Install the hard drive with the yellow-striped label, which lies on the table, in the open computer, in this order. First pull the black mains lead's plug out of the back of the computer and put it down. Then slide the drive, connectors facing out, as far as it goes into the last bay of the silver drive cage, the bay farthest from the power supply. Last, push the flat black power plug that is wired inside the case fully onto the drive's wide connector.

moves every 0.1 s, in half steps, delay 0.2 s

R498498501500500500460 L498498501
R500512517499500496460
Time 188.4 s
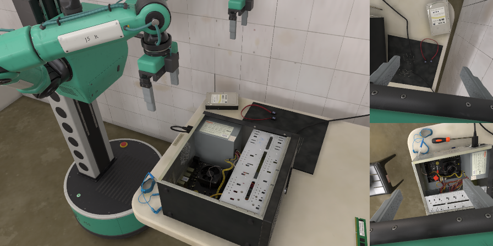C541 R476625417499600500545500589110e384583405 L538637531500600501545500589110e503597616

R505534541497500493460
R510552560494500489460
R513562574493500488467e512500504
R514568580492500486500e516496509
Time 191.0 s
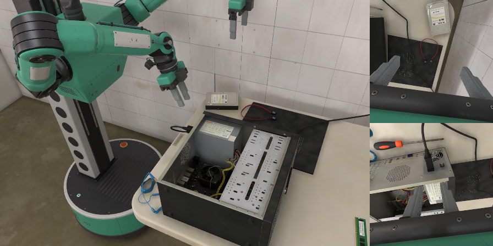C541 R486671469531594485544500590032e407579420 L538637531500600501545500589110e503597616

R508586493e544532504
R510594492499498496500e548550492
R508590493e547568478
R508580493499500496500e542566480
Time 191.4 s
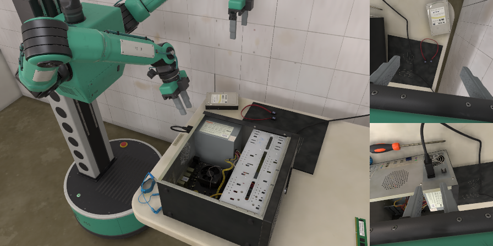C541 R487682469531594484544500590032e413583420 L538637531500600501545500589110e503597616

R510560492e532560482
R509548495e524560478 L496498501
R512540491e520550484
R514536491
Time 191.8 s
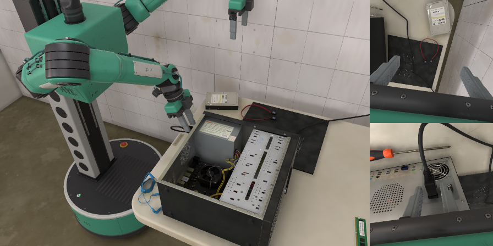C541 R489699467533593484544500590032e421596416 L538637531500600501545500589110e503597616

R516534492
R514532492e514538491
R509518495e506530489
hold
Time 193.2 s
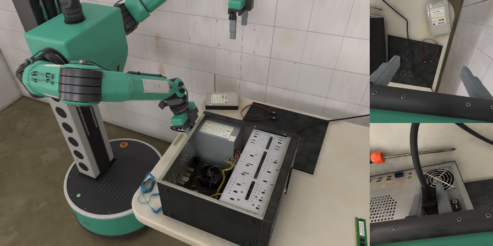C541 R493710465533593484544500590018e426608413 L538637531500600501545500589110e503597616

R505500496487502473500e507524495
R505500496488502475500e506534489
R503500497491502482500e507534491
hold
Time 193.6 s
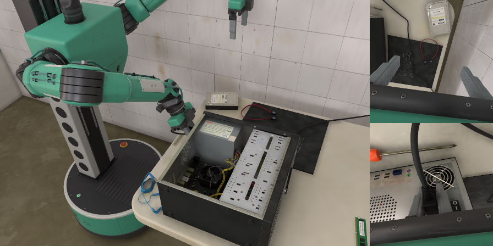C541 R493711465546586478543500590018e427610413 L538637531500600501545500589110e503597616

R503500497499500496500
hold
hold
R482502505500502500500
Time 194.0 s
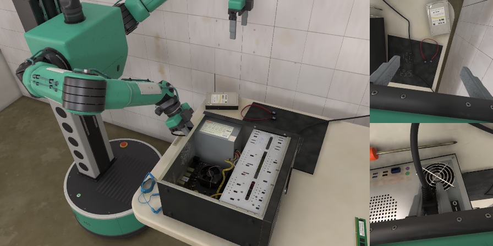C541 R494711465552581475544500590018e427614412 L538637531500600501545500589110e503597616

R464504512503506501500
R454506509509512507500
R458502497513520512500
R460502492516524515500
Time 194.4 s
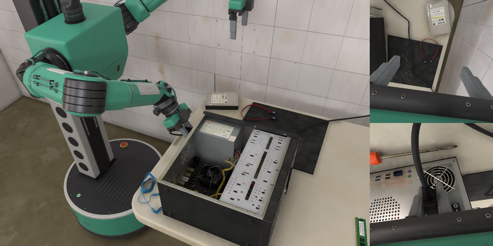C541 R490712466552582474545499589018e427615411 L538637531499600501545500589110e503597616

R460504490519526516500e478500481
R460504490520526518500
R460502490520526518500
R462506489522526517500
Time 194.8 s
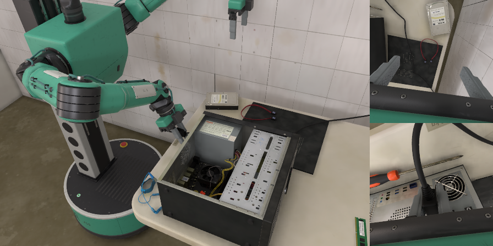C541 R482713465539589477559495580018e423616407 L538637531500600501545500589110e503597616

R463512488522526517500
R470518488520526518500
R474522488519526516500
R477524490519526516500e482524481
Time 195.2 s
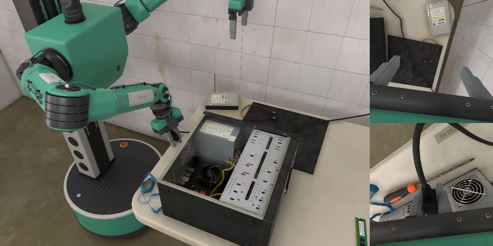C541 R474714463523596485575493566018e417618402 L538637531500600501545500589110e503597616

R476526488519526516500e480524480
R479526489519526516500e483528483
R481526488519524516500
R484524491516520515500
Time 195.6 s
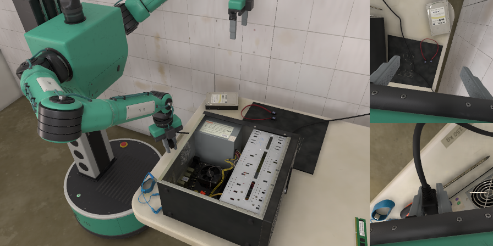C541 R469720460509600495587495549018e413623398 L538637531500600501545500589110e503597616

R485524493513516512500
R490528495508510505500
R495534498
R498524501500502500500
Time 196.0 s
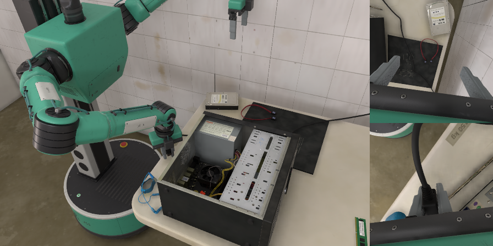C541 R466725458498600507594500535018e409629394 L538637531500600501545500589110e503597616

hold
hold
hold
R497498499500500500540
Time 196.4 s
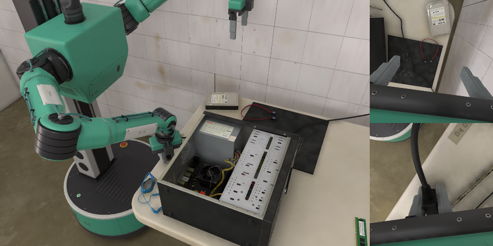C541 R466730458497600508595500532018e410632394 L538637531500600501545500589110e503597616

R497498499500500500540
R498498501500500500527
hold
R500492500
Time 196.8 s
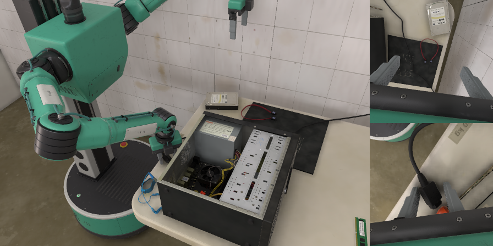C541 R465730458497600508595500532054e409632394 L538637531500600501545500589110e503597616

R498464501
R499432503e487462499
R502408510500498500500e488450502
R508402521500492500540e500450511
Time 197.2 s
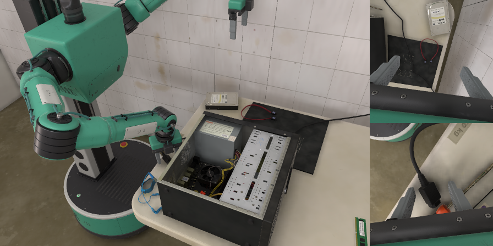C541 R466727458497600508595500532060e409631394 L538637531499600501545500589110e503597616

R525422548500484500540e535462530
R542452576499474498540e566476545
R550476592497470499526e587490559
R552486596497468499500e590498566
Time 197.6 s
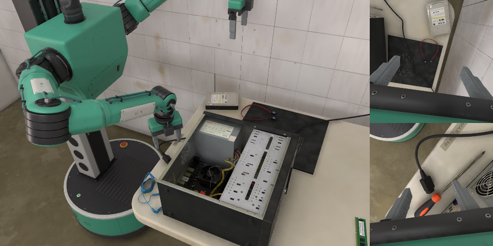C541 R468709463497600508593500538084e409620396 L538637531500600501545499589110e503597616

R550490597499466498500e587502572
R549490595499468496500
R552490598499466496500
R552492598499466496500
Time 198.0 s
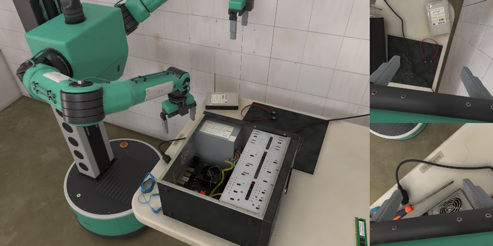C541 R479705482496600506581500558110e427619410 L538637531499600501545500589110e503597616

R551492594499464496500e564510583
R551492594499464496500e559510589
R552492596499462498500e556516592
R551494594499462498500e549520590
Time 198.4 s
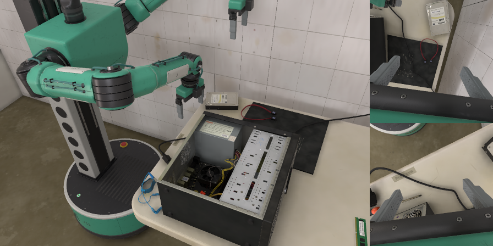C541 R491704503497600504564499577110e443620427 L538637531499600501545500589110e503597616

R551494594499460496500e544520594
R550496592498460494500e538522595
R549494590499462496500e536528600
R547496583499466496500e527526594
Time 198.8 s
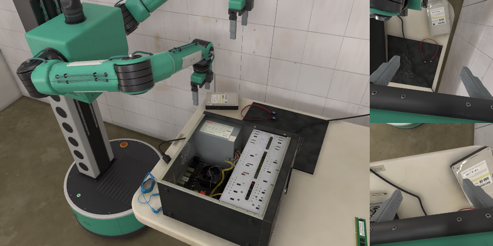C541 R502703523497600502539500592110e454623447 L538637531499600501545500589110e503597616

R536496567499470496500e517518579
R526496550500478496500
R514496527501488497500
hold
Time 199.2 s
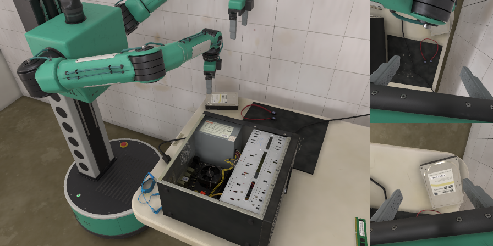C541 R512702541499600500514500599110e459628467 L538637531499600501545500589110e503597616

hold
hold
hold
hold
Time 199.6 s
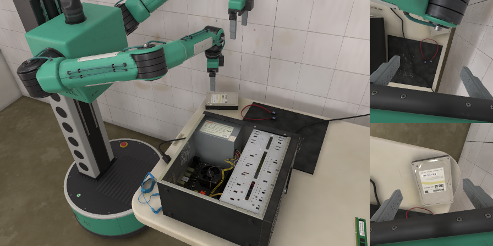C541 R514702545500600500509500600110e460629471 L538637531500600501545500589110e503597616

hold
R497498497
hold
hold
hold
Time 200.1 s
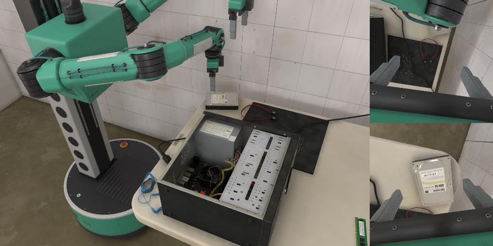C541 R514702545500600500509500600110e460629471 L538637531500600501545500589110e503597616

R511526500
R525554499
R533570498
R537570497e506552534
R529564498
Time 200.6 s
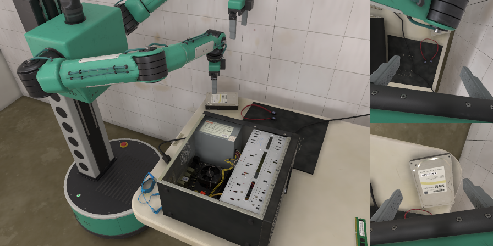C541 R517708545500600500509500600110e461633473 L538637531500600501545500589110e503597616

R518552497499502498500
R508544499
R504540499
R499538498
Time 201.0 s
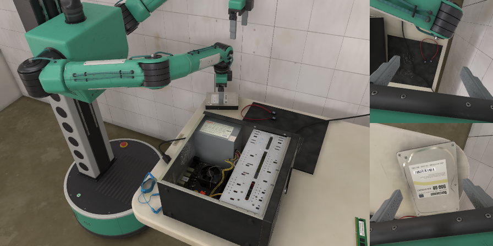C541 R524722544499600500509500600110e462643478 L538637531500600501545500589110e503597616

R497536499e498540505
R498520501e497532503
R497506499
hold
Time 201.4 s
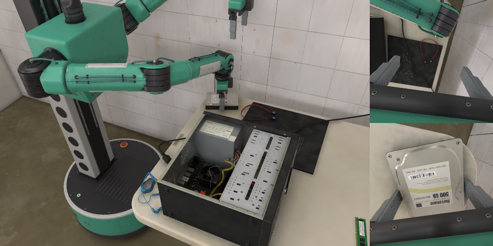C541 R524730544500600500510500600110e461650480 L538637531500600501545500589110e503597616

hold
R497500499500500500480
hold
hold
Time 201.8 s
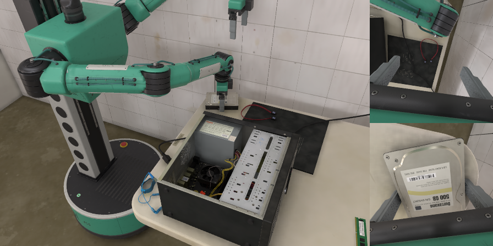C541 R524731544500600500510500600110e461651480 L538637531500600501545500589110e503596616

hold
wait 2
R497488499500496500500
R495476498500490500500
R490476495500476500500
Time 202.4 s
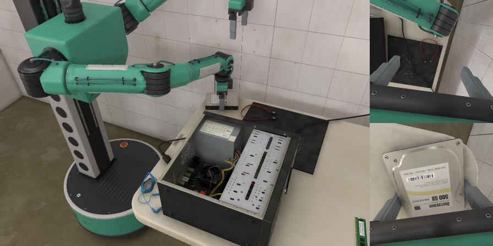C541 R524731544500600500509500600102e461651480 L538637531500600501545500589110e503596616

R484484491500462500500
R481490490500452500500
R481492490500446500500
R479494491500442500500e501498485
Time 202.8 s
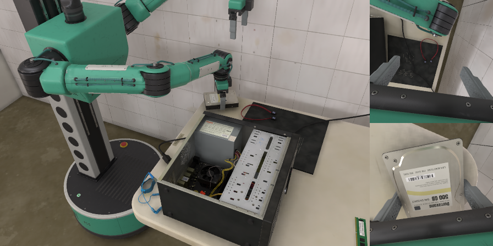C541 R522728543500600500488500599102e461650477 L538637531500600501545500589110e503596616

R479494491500442500500e497494482
R479494491500444500500e497494482
R481494488500446500500e497496482
R481496488500444500500e497500482
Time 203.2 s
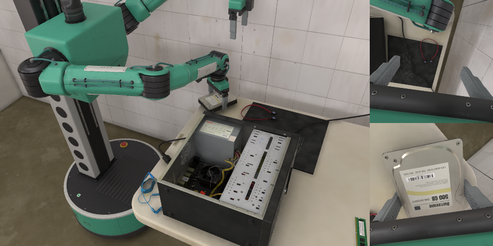C541 R519728541500600500448500585102e461649472 L538637531499600501545500589110e503596616

R481494490500444500500e498500484
R479498491500444500500e498504484
R479496491500444500500e499502485
R481494490500442500500e495498482
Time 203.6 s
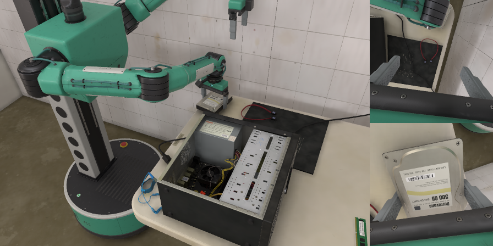C541 R515728539500600500418500557102e461648468 L538637531499600501545500589110e503596616

R479494489500442500500e499502485
R479496491500444500500e495500482
R479496491500444500500e499500485
R481494490500444500500e496496484
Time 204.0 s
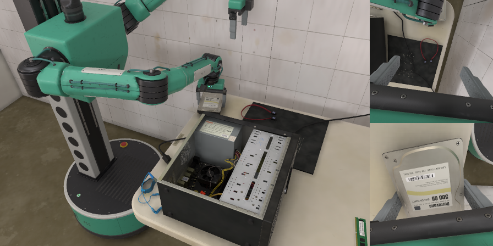C541 R511728537500600500402500517102e460647464 L538637531500600501545500589110e503596616

R479498489500444500500e498504484
R481492490499444498500e496498484 Le503502497
R479498489500442500500e495502482
R483492489500444500500e498498488
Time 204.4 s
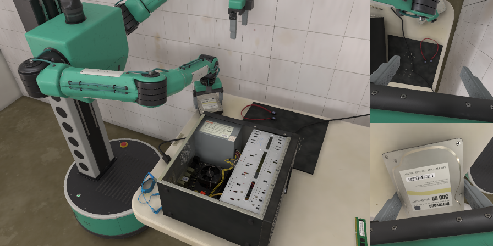C541 R507728535500600500403500476102e459647460 L538637531499600501545500589110e503597616

R479498491500444500500e498504488
R481494490500444500500e498500488
R481494490500444500500e498500488
R482494492500448500500e496498489
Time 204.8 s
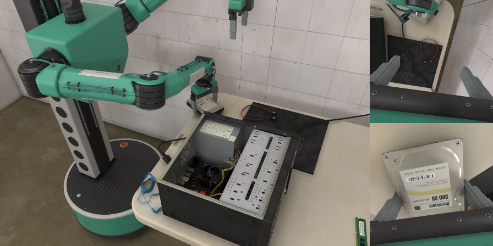C541 R503728533500600500422500438102e459647456 L538637531499600501545500589110e503597616

R482496492500456500500e498498488
R486498492500466500500e497500493
R490506495500478500500e498506494
R497506497499488498500
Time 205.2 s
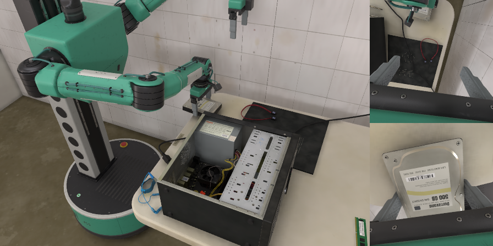C541 R500728531500600500449500414102e458646453 L538637531500600501545500589110e503596616

R496516500
R498508501
hold
R497496499500500500500
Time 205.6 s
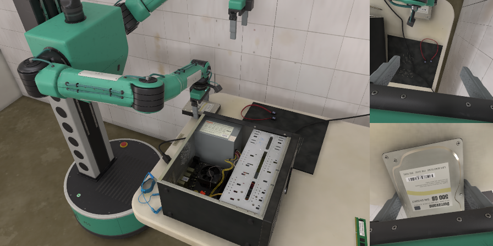C541 R500731531500600499456500410102e458647453 L538637531499600501545500589110e503597616

hold
R497500499500500500510
hold
hold
hold
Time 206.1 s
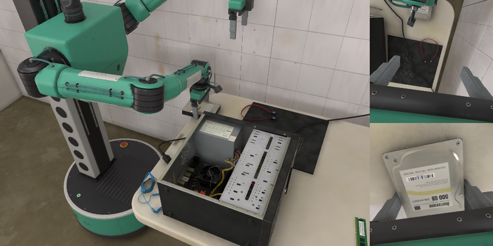C541 R500731531500600500456500410110e458648453 L538637531500600501545500589110e503597616

R497494499
R497466499
R497436499500504500460
R493432498500524500460
R490450497500546500460e498470494
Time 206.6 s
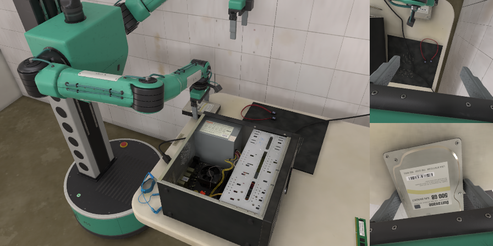C541 R500729531500600500456500410110e457646452 L538637531499600501545500589110e503597616

R490470495500560500477e499480496
R490484495500566500500e499490496
R488490496502568499500e498492494
R488492496502570499500e498492494
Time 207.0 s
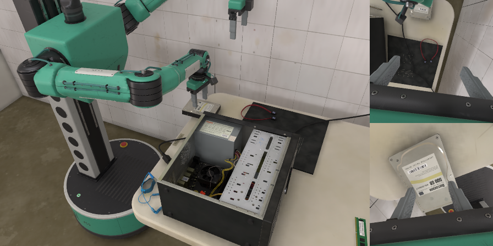C541 R498718530500600500432500427060e457640451 L538637531499600501545500589110e503597616

R488490496500570500500e499494498
R488490496500570500500e499494498
R488492496500570500500e499496498
R488492496500568500500e499494498
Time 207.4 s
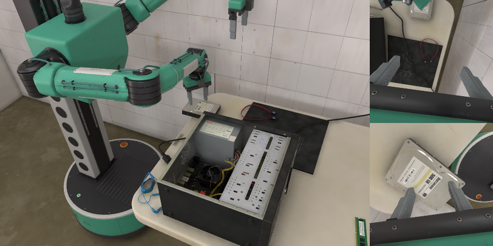C541 R496716530500600500405500469060e456637449 L538637531500600501545500589110e503597616

R488490496500568500500e499492498
R488490496500570500500e499490496
R488492496500570500500e495490493
R488492496502570499500e495490491
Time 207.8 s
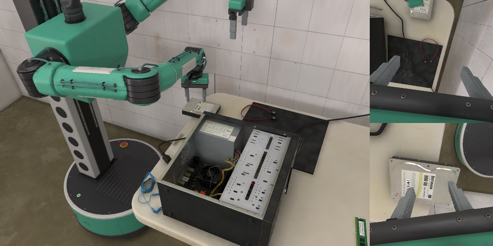C541 R494715529500600500402500520060e456635448 L538637531500600501545500589110e503597616

R488492496504568499500
R486490497506568500500
R478498498521562498500
R473504497535556495500
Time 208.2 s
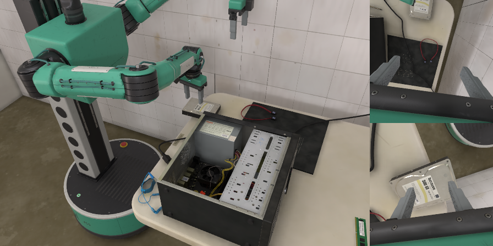C541 R492713528501600501425500566060e455632446 L538637531499600501545500589110e503597616

R467508498547550493500
R466508500554544490500e448554402
R467508498555540488500e437560402
R467506498555540488500
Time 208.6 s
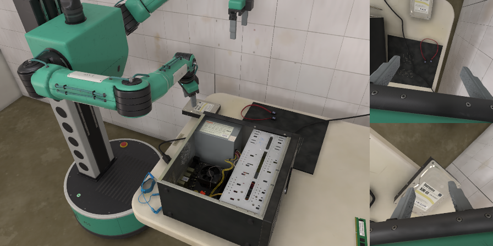C541 R487714528507597522458483589060e449638433 L538637531499600501545500589110e503597616

R467508498555540488500
R468502495557540487500
R467504493555540488500
R469504492553538488500
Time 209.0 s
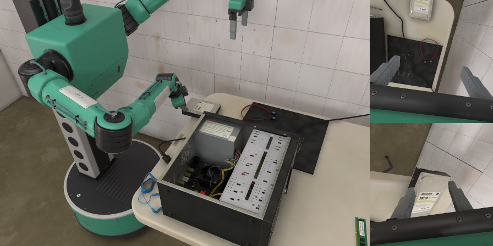C541 R481715528526580553482450585060e435653413 L538637531499600501545500589110e503598616

R474504493551536487500e374654479
R476506492547534489500
R480512493545534489500e366642519
R488522492545534489500e367634538
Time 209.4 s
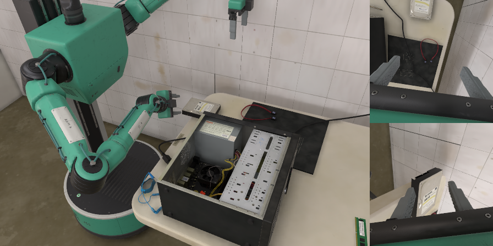C541 R475716527549553569498421562060e411683403 L538637531500600501545500589110e503597616

R493528492547534489500e366626558
R498536494543534490500e366618577
R502542495540532491500e371610598
R503540497537528490500e373600617
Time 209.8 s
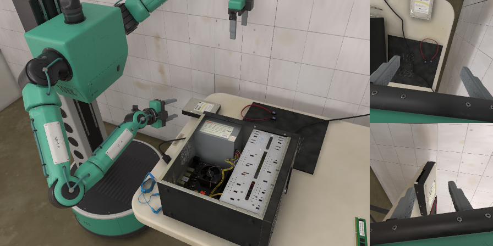C541 R472719525569525568503405532060e383711410 L538637531500600501545500589110e503597616

R503536497533526492500e379584627
R502528495524520495500e412556606
R501516497e456526559
hold
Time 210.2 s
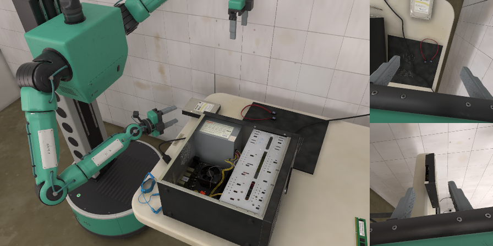C541 R472727524582503557501400505060e358731432 L538637531499600501545500589110e503597616

hold
hold
hold
hold
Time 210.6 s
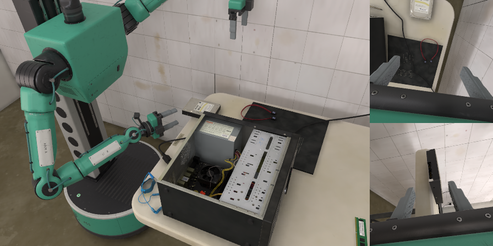C541 R472729524585500553500400500060e352734439 L538637531499600501545500589110e503597616

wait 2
R521496511500500500480
R545494522
R555492526
R552492525
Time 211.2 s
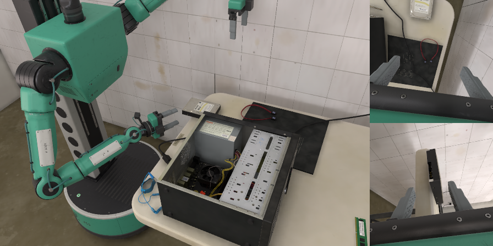C541 R474729525585500553500400500050e354735440 L538637531500600501545500589110e503597616

R548490525
R542492520
R523496510
hold
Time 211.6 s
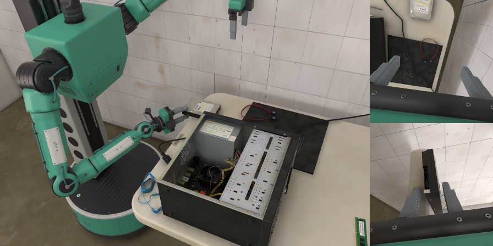C541 R486727530585500553500400500040e367737444 L538637531500600501545500589110e503597616

hold
R497498499499498498460
hold
R500498500500500500500
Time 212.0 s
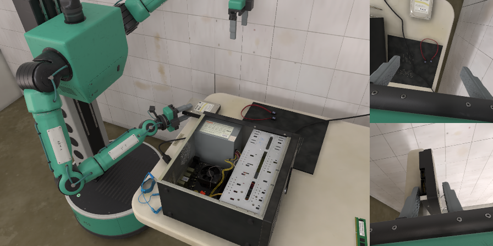C541 R489727532585500553500400500040e370737445 L538637531500600501545500589110e503597616

hold
hold
hold
R497480499
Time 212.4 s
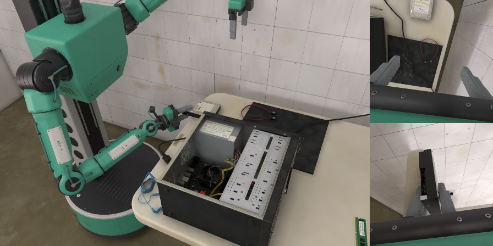C541 R489727532585500553500400500025e371737444 L538637531500600501545500589110e503597616

R497460499
R499444496496500500500e539478462
R501440491492500501500
R507434480483502506500
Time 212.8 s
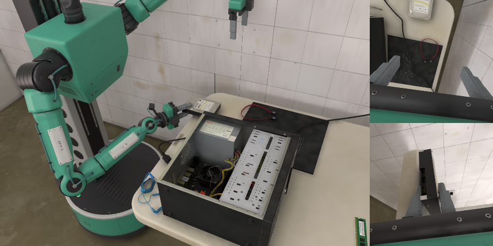C541 R489722532585502553502400501025e373735442 L538637531499600501545500589110e503597616

R513432472475502512500
R515428466470502516500e611410421
R514426465468502517500e609400433
R514424465468502517500e602396446
